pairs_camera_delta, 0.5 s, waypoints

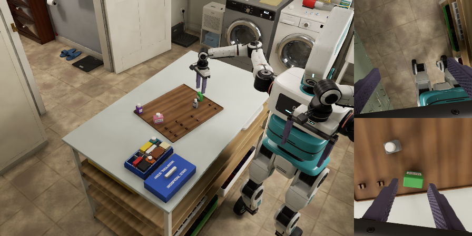R 156 -191 1976, -1 75 66, -45 -59 67, 56. L 437 117 1049, -1 75 66, -67 -49 55, 128. Base. Camera 1259, 1 -75 -66

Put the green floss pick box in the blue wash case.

R: position x=-1 y=+22 z=+19 rotation rx=+0.5 ry=-1.6 rz=-1.2 | L: position x=+0 y=+0 z=+0 rotation rx=+0.0 ry=+0.0 rz=+0.0 | base forward=+0 left=+0 turn_left=+0.0
